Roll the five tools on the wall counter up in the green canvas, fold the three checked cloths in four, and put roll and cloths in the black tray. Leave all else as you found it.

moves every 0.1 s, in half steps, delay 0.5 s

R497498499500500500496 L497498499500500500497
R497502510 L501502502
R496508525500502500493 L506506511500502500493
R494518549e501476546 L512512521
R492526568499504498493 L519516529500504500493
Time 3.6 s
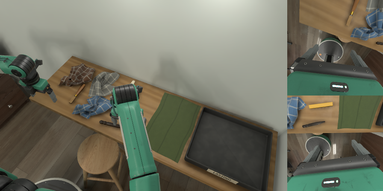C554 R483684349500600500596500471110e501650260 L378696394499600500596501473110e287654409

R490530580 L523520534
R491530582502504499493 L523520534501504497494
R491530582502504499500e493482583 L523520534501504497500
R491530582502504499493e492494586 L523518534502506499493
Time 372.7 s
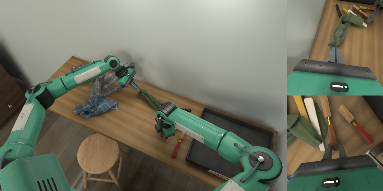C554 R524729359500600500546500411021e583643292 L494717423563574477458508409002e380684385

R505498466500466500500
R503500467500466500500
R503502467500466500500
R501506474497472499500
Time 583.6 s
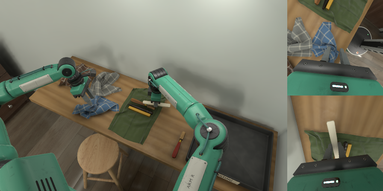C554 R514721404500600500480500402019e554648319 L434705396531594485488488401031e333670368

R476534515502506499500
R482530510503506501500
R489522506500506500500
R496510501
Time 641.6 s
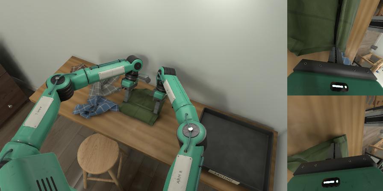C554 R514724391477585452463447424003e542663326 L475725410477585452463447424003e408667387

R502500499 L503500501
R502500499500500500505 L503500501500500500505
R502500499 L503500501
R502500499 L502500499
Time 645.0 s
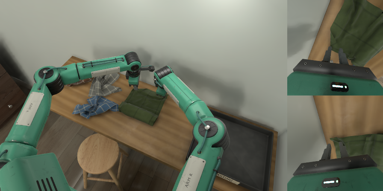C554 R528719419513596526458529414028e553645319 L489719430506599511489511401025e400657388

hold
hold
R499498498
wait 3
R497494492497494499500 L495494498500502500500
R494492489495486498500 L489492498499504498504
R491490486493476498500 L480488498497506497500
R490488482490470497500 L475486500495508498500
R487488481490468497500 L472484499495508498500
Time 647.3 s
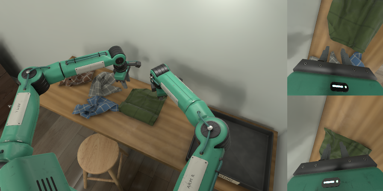C554 R520716411507599515518513402031e553644318 L476713430515599501475505403044e384658388

R470502487494466500500 L474494486498508501505
R468504488494466500500 L474492486497508499500
R469506490494468500500 L475494483497508499504
R469508490494466500500 L475496483498506501500
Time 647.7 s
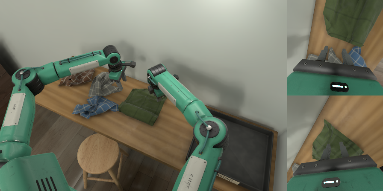C554 R515716409504599510544508411031e553645319 L469712428516599499469504405052e377658387

R467508490496466499500 L474496481498506501504
R467508490496466501500 L474496480498506501500
R463508492494466502500 L476494479498508501504
R466510493494470500500 L478496480498508501500
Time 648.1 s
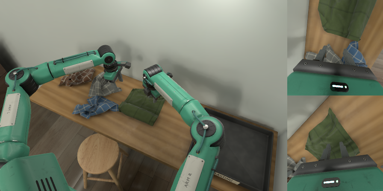C554 R508717407502600506565504424031e550646321 L464711426517599496464502407061e371657386

R471510495496474499500 L483496483497506499500
R479506495497480499500 L486498486
R487502494498486501500 L490498489500502500500
R494500496
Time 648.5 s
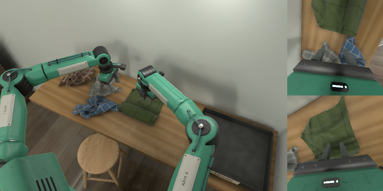C554 R502719405500600503580502440031e547648322 L459710422516599494461501408069e367658385

hold
L501496497
hold
hold
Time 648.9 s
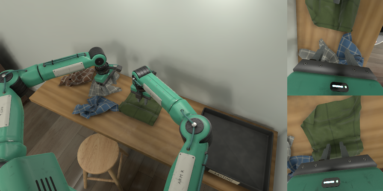C554 R496721405500600500589500455031e543650325 L455710420516598492457500410069e362658383

hold
R499510496
R499522496500500500497
R499532496
R499532496
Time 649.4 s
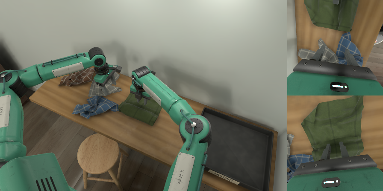C554 R496721405500600500590500456031e543650325 L455710419516598493457500410069e362658383

R499528496
R499522496
R501516497
R501510497
hold
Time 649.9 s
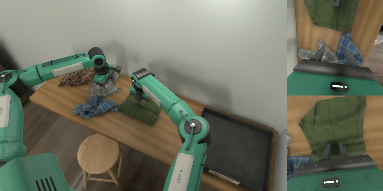C554 R495726405500600500590500456028e542654325 L455710419516598493457500410069e362658383

hold
hold
R501502497500500500495
hold
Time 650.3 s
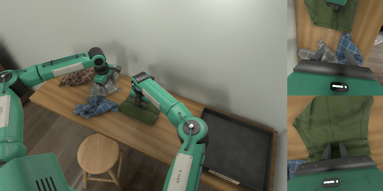C554 R495731405500600500590500456028e542656326 L455710419516598493457500410069e362658383

hold
hold
R501502496500500500495
hold
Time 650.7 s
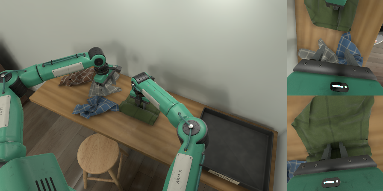C554 R495731405500600500590500456028e542656326 L455710419516598493457500410069e362658383

hold
hold
R501502497500500500495
hold
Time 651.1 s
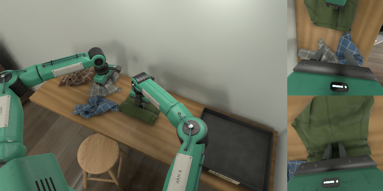C554 R495731405500600500590500456018e542656326 L455710419516598493457500410069e362658383

hold
hold
R501502496500500500496
hold
hold
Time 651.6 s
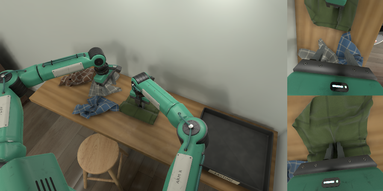C554 R495731405500600500590500456014e542656326 L455710419516598493457500410069e362658383

hold
R501502497500500500497
hold
hold
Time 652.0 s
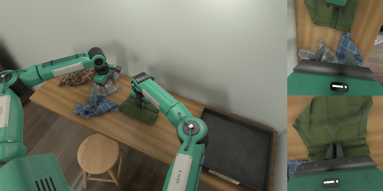C554 R495731405500600500590500456010e542656326 L455710419516598493457500410069e362658383

hold
R501502497500500500497
hold
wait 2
R501502496500500500506
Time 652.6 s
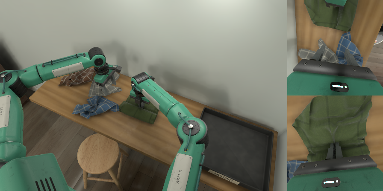C554 R495731405500600500590500456005e542656326 L455710419516598493457500410069e362658383

hold
hold
R501500497
R501500497500500500515
hold
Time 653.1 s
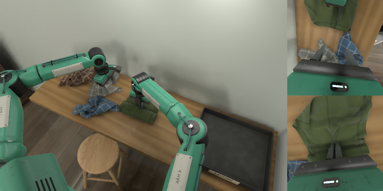C554 R495731405500600500590500456004e542656326 L455710419516598493457500410069e362658383

hold
hold
R501498497
R501496497
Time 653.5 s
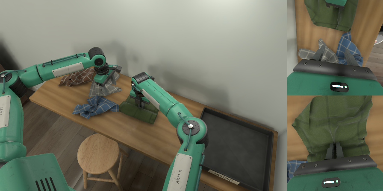C554 R495731405500600500590500456020e542656326 L455710419516598493457500410069e362658383

R501494497
hold
R501496497
R501496497
hold
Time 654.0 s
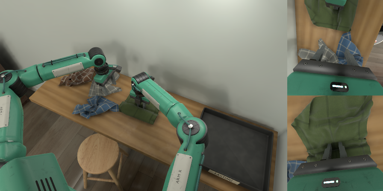C554 R495731405500600500590500456024e542656326 L455710419516598493457500410069e362658383

hold
hold
R501492497 L501500497498494501497
R503484497 L501500497499486503500
R506476498 L503500497498476505495
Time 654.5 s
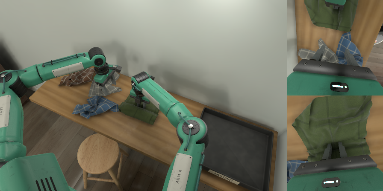C554 R495731405500600499590500456024e542656326 L455710419516598493457500410069e362658383

R509470497 L505500496498470505500e514490504
R509470495e501484497 L507502495498468505495
R510476492 L507502495498466505500
R511480494 L508502497498466505495
R512490492 L508506497498466505500
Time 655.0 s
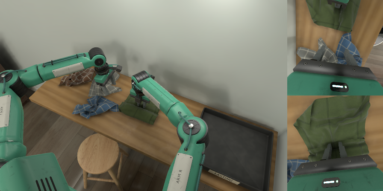C554 R496729405500600499590500456024e542655326 L455710419515599493463499407061e362658383

R514490491 L509504497497466503494
R513490489 L511504494497466503500
R513490489 L511504494498468505500
R516492490 L513504495499468504495
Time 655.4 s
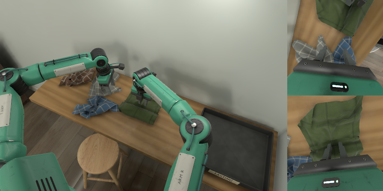C554 R498723404500600500590500456024e544651324 L456711419513599494490496401051e364656384

R519492489 L516504497499466504500
R519492487 L517504494499466504497
R519494487 L516506492498466505500
R519494487 L518506491498466505497
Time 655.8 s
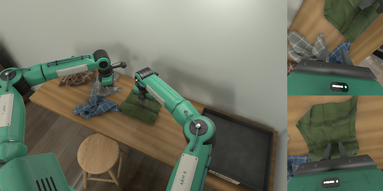C554 R500722403500600500590500456024e546650323 L458713419512599495511494401045e365656384

R518496485 L519508493499466503500
R518496485 L519508493499466503497
R519496487 L518508491499468504500
R519496487 L520508491498468505500e532496506
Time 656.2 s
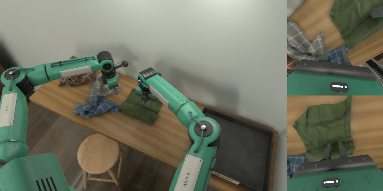C554 R503720401500600500590500456024e549649322 L461714418509600497535494407037e369656385

R519498487 L522510490499466504500
R519500487 L524510490499466504497
R517504488 L523514488501466504500
R517506488 L525516487501466504500
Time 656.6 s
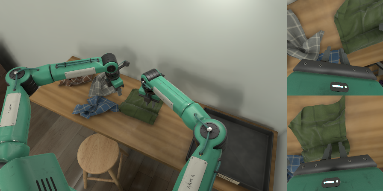C554 R507720399500600500590500456024e553648319 L465716417507600498558494419031e373656386

R517508488 L526514489501470504500
R515506488 L526512489501474504500
R511504490 L519510489501482504500
R508502493 L512508492501488502500
